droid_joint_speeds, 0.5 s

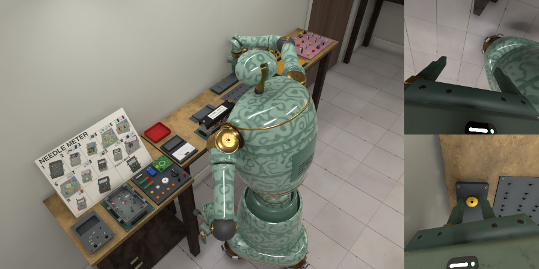R joints 112 54 -108 74 -112 96 -115, 593 -418 836, -1 -1 -100, -97 -25 2, 36. L joints -39 41 -13 112 30 -59 48, 108 341 497, 0 0 -100, 1 -100 0, 110. Torso joints 200. Base. Camera -459 844 1983, 53 -46 -71, -71 -70 -7

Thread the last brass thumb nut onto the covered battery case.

[0.00, 0.00, 0.00, -0.01, 0.00, 0.00, 0.00, 1.00, 0.00, 0.00, 0.00, 0.00, 0.00, 0.00, 0.00, 0.00, 0.000, 0.000, 0.000, 0.000]
